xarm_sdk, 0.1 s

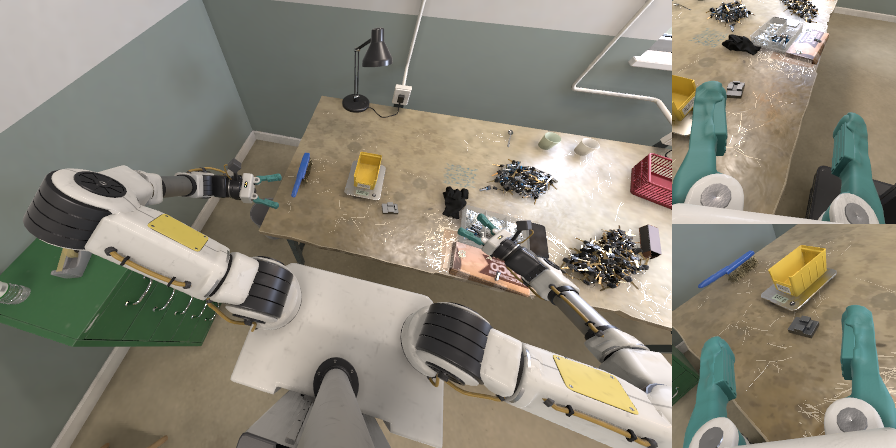R 411 -301 281, 66 73 -19, 74 -67 -1, 72. L 339 278 353, 26 -95 -18, -95 -22 -20, 72. Camera 4 16 871, 46 12 -88, 24 -97 0
right.set_servo_cartesian([411.0, -300.6, 281.3, -177.7, -79.1, 45.4])
right.set_gripper_position(850)
left.set_servo_cartesian([339.1, 277.7, 352.6, -131.5, -74.5, -124.3])
left.set_gripper_position(850)

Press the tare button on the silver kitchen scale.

right.set_servo_cartesian([410.7, -300.9, 258.6, -177.7, -79.1, 45.5])
left.set_servo_cartesian([340.0, 277.6, 331.0, -131.4, -74.4, -124.4])
